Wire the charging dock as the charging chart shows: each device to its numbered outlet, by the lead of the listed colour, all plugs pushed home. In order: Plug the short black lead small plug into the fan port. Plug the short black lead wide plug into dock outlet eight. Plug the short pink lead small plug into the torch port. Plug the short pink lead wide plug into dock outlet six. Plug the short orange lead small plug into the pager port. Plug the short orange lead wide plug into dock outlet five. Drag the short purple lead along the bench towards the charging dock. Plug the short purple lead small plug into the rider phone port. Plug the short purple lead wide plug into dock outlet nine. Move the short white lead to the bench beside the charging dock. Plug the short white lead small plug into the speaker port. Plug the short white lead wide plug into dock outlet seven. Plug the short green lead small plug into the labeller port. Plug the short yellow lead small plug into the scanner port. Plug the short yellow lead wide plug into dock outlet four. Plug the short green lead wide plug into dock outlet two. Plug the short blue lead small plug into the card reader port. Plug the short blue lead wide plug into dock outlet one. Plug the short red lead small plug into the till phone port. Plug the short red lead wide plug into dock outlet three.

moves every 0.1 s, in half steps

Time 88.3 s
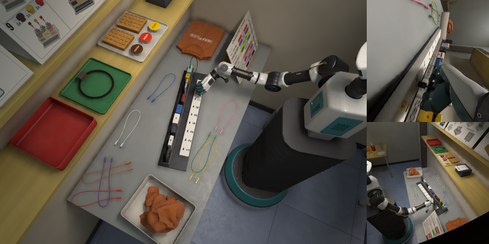C563 R528821476423562517478500402018t517524607i517570608m507543574r490540566l479539558e639777459

R502492496502500499500l500500501
R519470493503498498500
R535444488504494495500
R544418488
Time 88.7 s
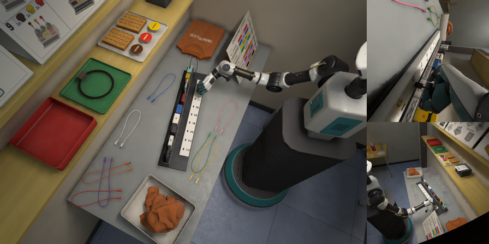C563 R531816475424562517480502402018t517524607i517570608m507543574r490540566l479539559e643778459

R538404489502498499500
R530406491499500503500
R517418494498502504500
R509448495
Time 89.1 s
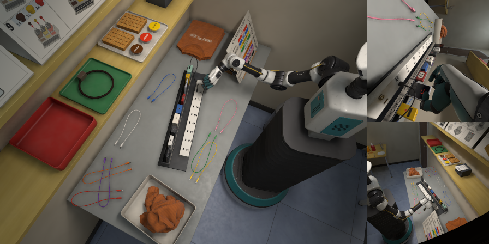C563 R537799474423562516480501402018t517524607i517570608m507543574r490540566l479539559e650779463

R502478496498500501500
hold
hold
hold
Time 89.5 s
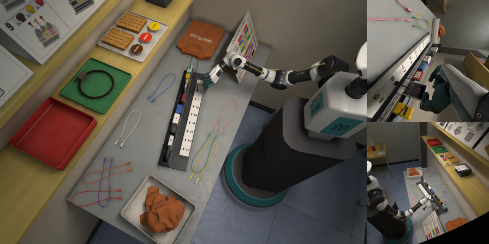C563 R537796473423562516480500402018t517524607i517570608m507543574r490540566l479539559e650779464

Rt500499501i500501502
Rt500494508i498508510
Rt502482517i498521517
Rt499471516i499528514
Rt500471508i500523506
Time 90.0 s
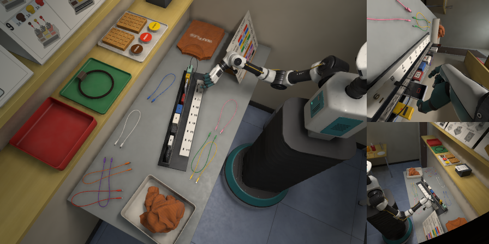C563 R537796473423562516480500402054t518501625i515596625m507543574r490540566l479539559e650779464

Rt497481500i501512500
Ri501506498
Ri500503499
hold
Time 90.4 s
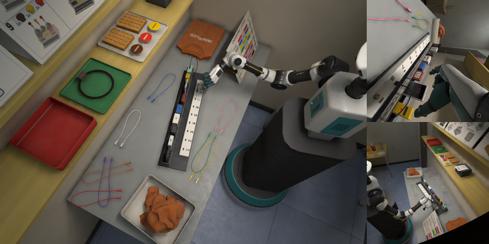C563 R537796473423562516480500402072t515488623i515606624m507543574r490540566l479539559e650779464

hold
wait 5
R510492497486510492500t500515502i500485502
R516490495472520484500t500517502i500483502
R521486492460528475500t500516501i500485501
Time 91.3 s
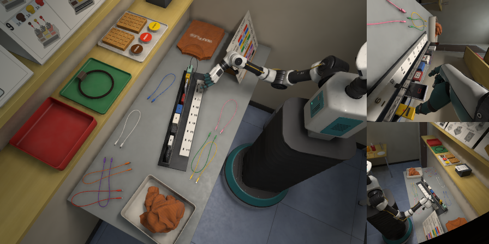C563 R539796473427567515474493404055t515499625i515593626m507543574r490540566l479539559e651779465

R524486490453532472500t500511500i500489500
R527484491452534470500t500511500i500489500
R530486491451534469500t499514500i500489500
R530486491453536468500i500489500
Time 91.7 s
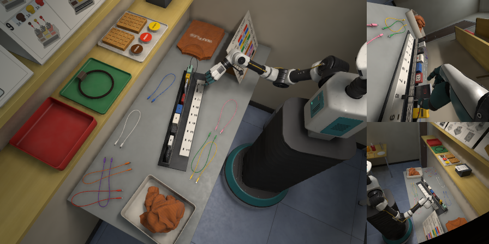C563 R545794471445583505450471418033t515514625i515579626m507543574r490540566l479539559e655779467

R530486491452536466500t500509500i500488500
R532486490452536466500t500509500i500488500
R532486490454536467500t500509500i500494500
R536486490456538466500t500501499i500497499
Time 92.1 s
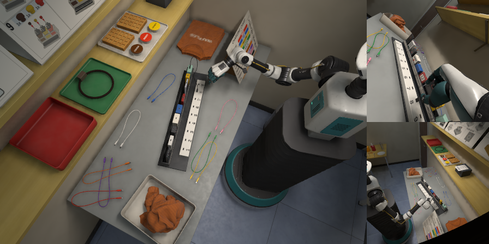C563 R552793469465593487425463445015t515525625i515566626m507543574r490540566l479539559e659778470

R538486489457538463500t501507498i501491498m500500499r500500499l500500499
R542488489457540460500t500503499i500496499m499500500r500501500l501500500
R546486487460540461500t501510498i501491498m500500499r500501498l500500499
R550486486462540460500t501513497i502489497m500500497r500500497l501500497
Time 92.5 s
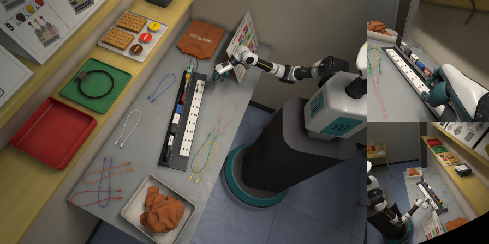C563 R560791467482593467406474478007t515531623i516560624m506543573r490541565l479539559e665778474

R554484484465542458500t501514496i502487496r500500497
R559484481470544457500t499494502i498508502m500500502r500500502l500500502
R565482480473546455500i498512503m500500502r500500502l500500502
R568482478477546458500m500500502r500500502l500500503
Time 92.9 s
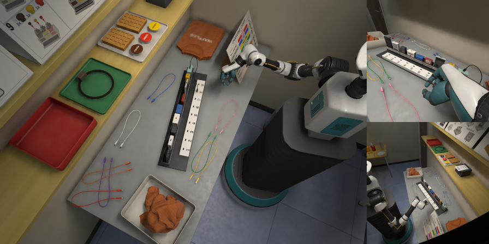C563 R572788463496587450401501511004t515533623i516560624m507543573r490540565l479539559e674775478

R570482477481546457500m500500501r500500501
R564484478486542464500
R551486481490536471500
R530492487494522483500
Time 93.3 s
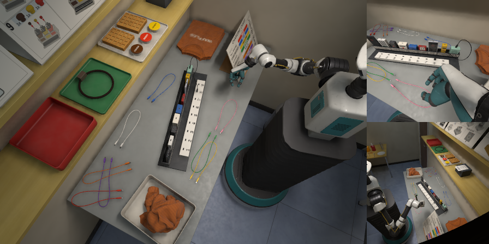C563 R585785459500582442411527537010t515529624i515564625m507543574r490540566l479539560e682772482

hold
hold
hold
hold
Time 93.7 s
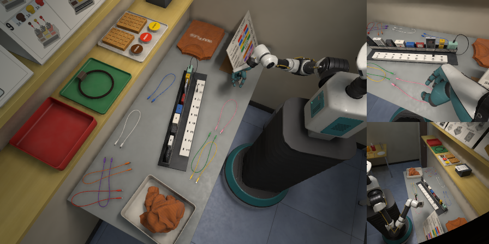C563 R587784458501581441414530540010t515529624i515564625m507543574r490540566l479539560e682772483

hold
R498498497
hold
hold
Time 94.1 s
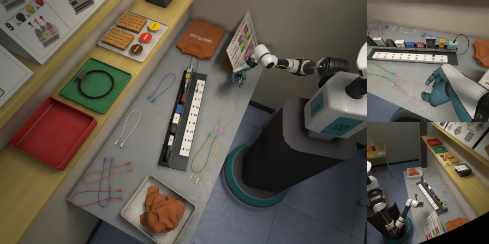C563 R587785458501581441414530540010t515529624i515564625m507543574r490540566l479539560e682772482

R498498497
hold
R498498497
B501501505
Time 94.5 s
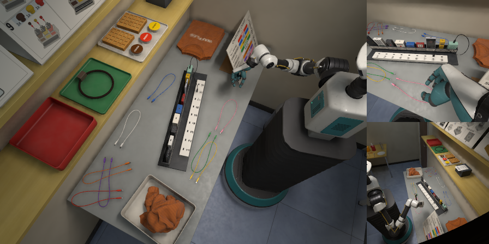C563 R587785458501581441413530540010t515529624i515564625m507543574r490540566l479539560e682772482

B502506518
B504512536
B506517553
B507520562
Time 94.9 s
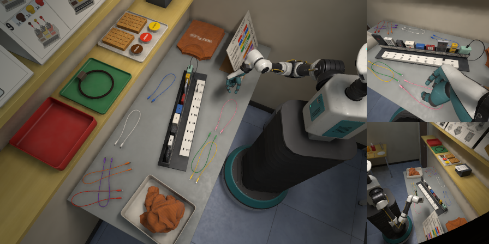C563 R576784444507581441410530530010t515529624i515564625m507543574r490540566l479539560e670773478

B507520563
B506518557
B505513542
B503507523
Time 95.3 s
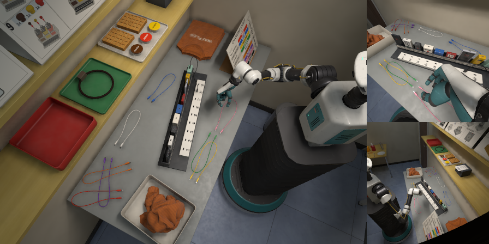C563 R564785423516581443406530517010t515529624i515564625m507543574r490540566l479539560e652772471

hold
hold
hold
hold
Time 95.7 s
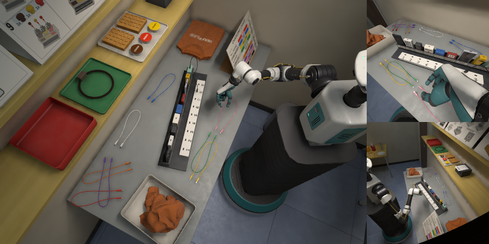C563 R565785424516581443406530516010t515529624i515564625m507543574r490540566l479539560e650772471

hold
hold
hold
hold
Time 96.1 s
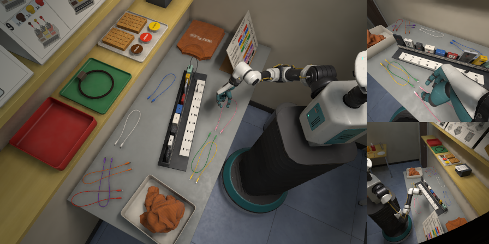C563 R564785423516581443406530517010t515529624i515564625m507543574r490540566l479539560e650772470

hold
R499504496e502502506
R499518496e502516506
R499538496e502532506
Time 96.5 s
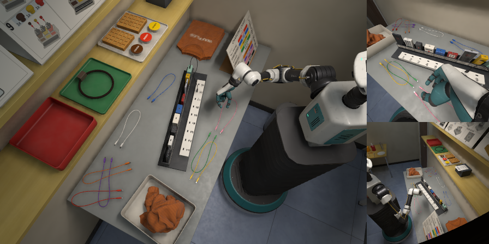C563 R564787423516581443406530517010t515529624i515564625m507543574r490540566l479539560e650774470

R501552496e504542507
R501554496e504546507
R499550496e503542510
R499544498e499538513
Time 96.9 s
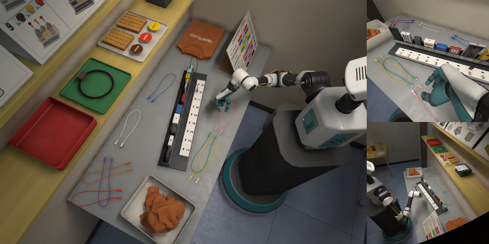C563 R564799423516581443406530517010t515529624i515564625m507543574r490540566l479539560e651784470

R499538496e499532517
R499526496e496520528
hold
R499498498
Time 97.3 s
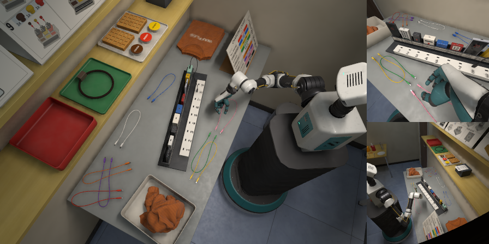C563 R564804423516581443406530517010t515529624i515564625m507543574r490540566l479539560e650790473

hold
hold
hold
R499504498
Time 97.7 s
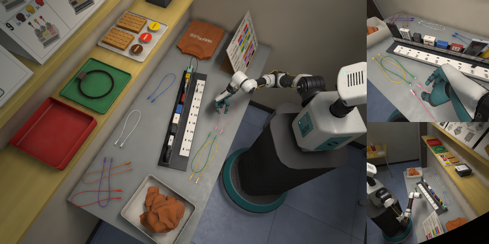C563 R564803423516581443406530517010t515529624i515564625m507543574r490540566l479539560e650789473

R499528498497504505500
R501554498495510510500
R506568498494518523500
R508562500493524535500
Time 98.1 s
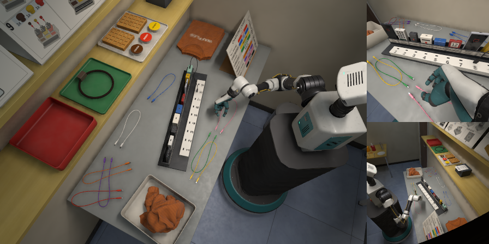C563 R564813423503580440405521523010t515529624i515564625m507543574r490540566l479539560e659793469

R510554499490528538500
R508546500487526535500
R506536498487522529500
R504526499490518522500
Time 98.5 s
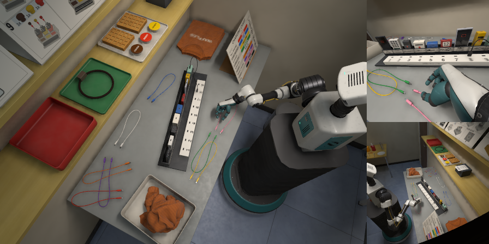C563 R565822423476572435407503538010t515529624i515564625m507543574r490540566l479539560e677797459

R501514498493512512500
hold
hold
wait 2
R499498498
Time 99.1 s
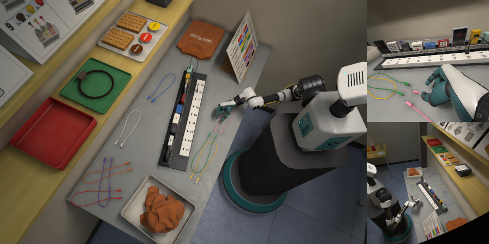C563 R565823423471570435409500541010t515529624i515564625m507543574r490540566l479539560e681799455

R498500494
R490514478
R480528460502502499500
R475536451
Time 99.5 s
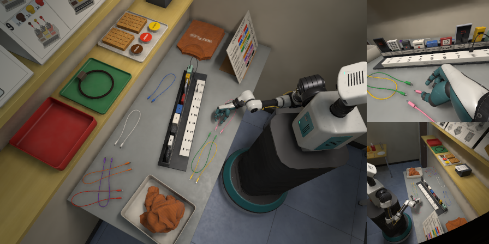C563 R563827418470570435409500542010t515529624i515564625m507543574r490540566l479539560e680803445

R478538452502502499500
R485540469502502499500
R493536481
R498520494
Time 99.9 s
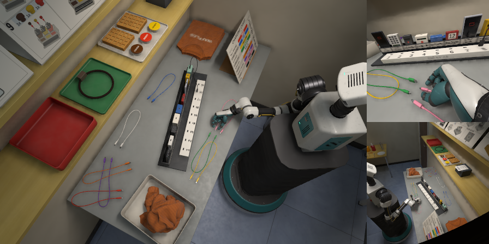C563 R560834413470571436410500543010t515529624i515564625m507543574r490540566l479539560e677808430

R499506496
hold
R499500498
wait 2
R499500498502500499500t499505500i500497500
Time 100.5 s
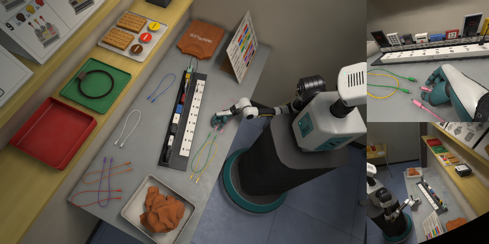C563 R560835413470571436410500543010t516529624i515564625m507543574r490540566l479539560e677808429

hold
R498500499t499505500i500496500
Rt499505500i501496501
Rt499505500
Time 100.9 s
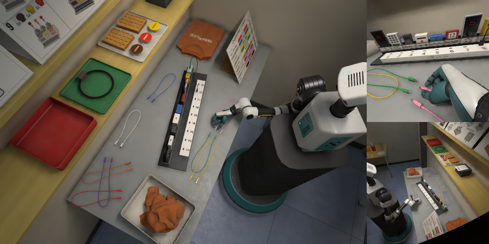C563 R560835413470571437410500543003t517534625i516559626m507543574r490540566l479539560e677809429

Rt498505500i500495500
Rt498506500i500493500
Rt498506499i500493499
Rt499504499i501497499
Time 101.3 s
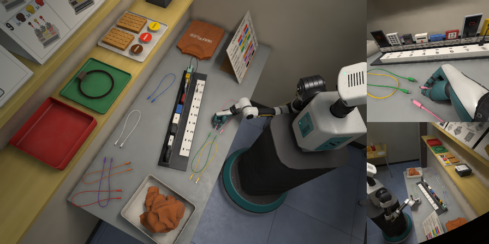C563 R560835413470571437410500543000t517537626i516556627m507543574r490540566l479539560e677809429

Rt499508497i501493497m500500499r500500499l500500499
Rt500512495i502489495m500500497r500500497l500500497
Rt499513495i502488495l501500497
Rt499513495i502487495m500500497r500500497
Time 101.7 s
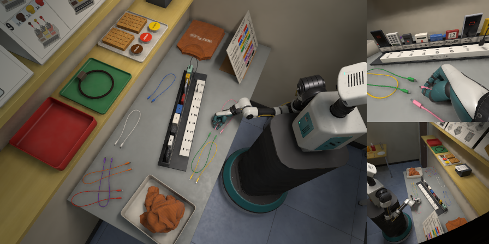C563 R560835413470571437410500543000t517538624i516555625m507544571r490540563l479539557e677809429

Rm500500497r500500497l501501497
Rm500500497
R498478501501490498500m500500497r500500497
R495442504504474491500m500500497r500500497l500500498
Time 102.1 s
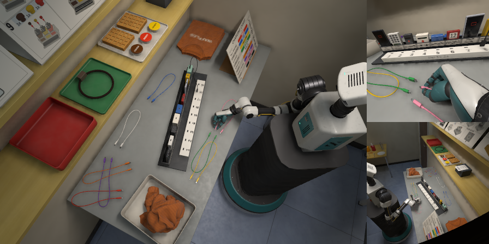C563 R560833413473572436408501539000t516539624i516556626m507544568r490540560l479540554e676808431

R493402506508460483500
R496380507513450480500t501511497i502489496m500500497r500501497l500500498
R498368507517448479500t501512496i502487496m500500497l500501498
R500366506517452480500
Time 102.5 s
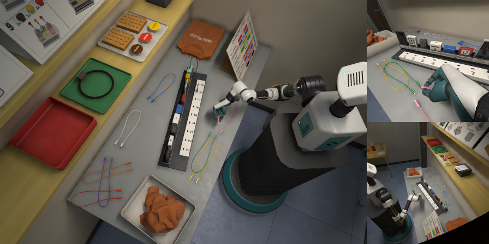C563 R560810415504579439401512509000t516539624i516556626m507544564r490541557l479541552e659802456

R502366506516458483500m500501498r499501499
R504366507512464484500l500501499
R504366507509470487500
R505368509505478488500r500502499
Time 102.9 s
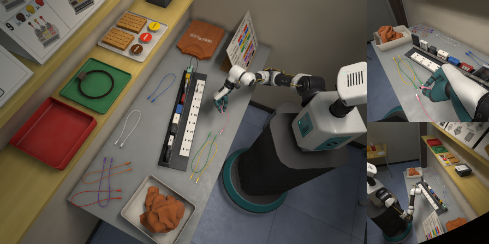C563 R562785418525582449403521487000t516539624i516555626m507545563r490542556l478542551e638785474

R505366509500482494500
R505368509497488497500
R506366507494492500500
R506368505492496502500
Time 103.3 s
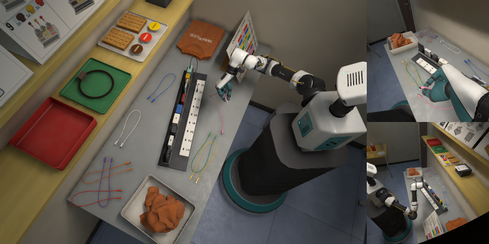C563 R563759420530581450405523480000t516539624i516555626m507545563r490543556l478542551e627767483

R505374503488500503500
R503380503485502506500
R502390501483504505500
R502412501485504504500t502511496i502488495
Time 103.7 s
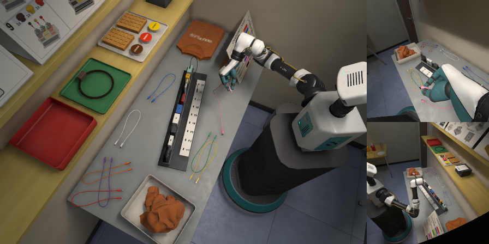C563 R564737421526577442404517480000t516539624i516555626m507545563r490543556l478542551e622755486

R502430499487502504500t502512496i502487495
R502442499488502503500t501509497i501491496
R501446498488502503500t501506498i501494498m500500501r500499501l500500501
R502450499490504503500m500500502r500499502l501499502
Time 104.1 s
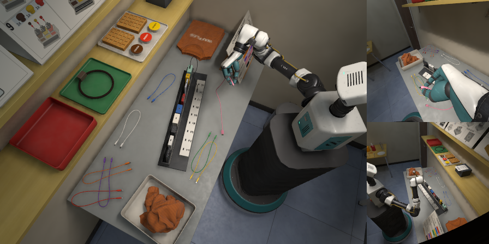C563 R564725421523572435403513480000t517538625i516556626m507545564r490543556l478542551e620750487

R502454499490502503500m500499503r500499503
R502456499490502503500l501499502
R502456499488502503500
R501456498488502503500
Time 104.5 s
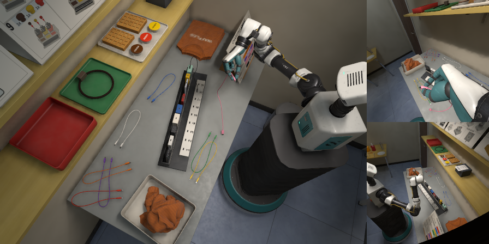C563 R564717422521568430402510481000t517538624i516556626m507544566r490542559l479541553e619747488

R502456499488502501500
R501454498488502501500
R502454499486502502500
R501456498487502504500
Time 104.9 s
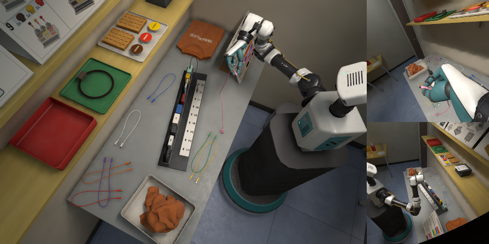C563 R564708422519562424402507482000t517538624i516556626m507544566r490542559l479541553e618744488

R502456499486502502500
R502454499486502502500
R502450499484502502500
R502444499482502503500
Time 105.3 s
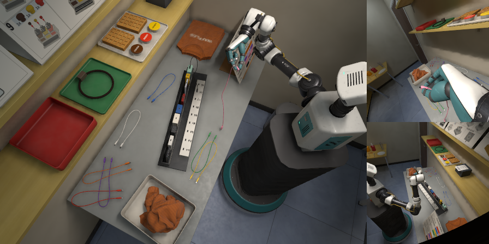C563 R564699422517554418402503482000t517538624i516556626m507544566r490542559l479541553e618742488

R502438499480502502500
R502436499478500502500
R502448499480500502500
R501470498
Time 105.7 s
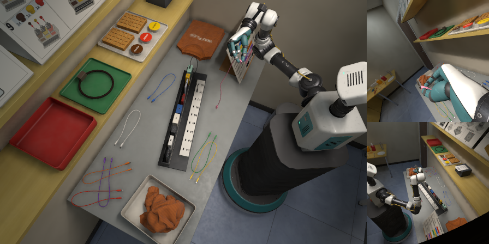C563 R564688422516543411402500483000t517538624i516556626m507544566r490542559l479541553e616740487

hold
hold
hold
hold
